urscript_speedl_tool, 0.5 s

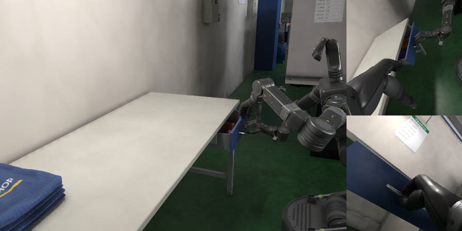R 434 704 1681, -80 47 36, -43 -88 19, 0, tips 15 36 124, 21 51 124, 4 51 124, -12 51 122, -27 52 109. L 368 496 1296, -1 100 0, 19 0 -98, 96, tips 15 12 123, 21 -106 124, 4 -106 126, -12 -107 122, -27 -103 103. Base. Camera 1405, -1 33 94, 100 3 0

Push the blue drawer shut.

speedl(in_tool([0.000, 0.026, 0.051, 0.00, 0.00, 0.00]), a=5) # right
rq_move(255) # right
set_thumb([0.000, 0.000, 0.000]) # right
set_index([0.000, 0.003, 0.000]) # right
set_middle([0.000, 0.000, 0.000]) # right
set_ring([0.000, 0.002, 0.001]) # right
set_little([0.000, 0.000, 0.000]) # right
speedl(in_tool([0.000, 0.000, 0.000, 0.00, 0.00, 0.00]), a=5) # left
rq_move(0) # left
set_thumb([0.000, 0.000, 0.000]) # left
set_index([0.000, 0.000, 0.000]) # left
set_middle([0.000, 0.000, 0.000]) # left
set_ring([0.000, 0.000, 0.000]) # left
set_little([0.000, 0.000, 0.000]) # left
set_base([0.000, 0.000, 0.000])
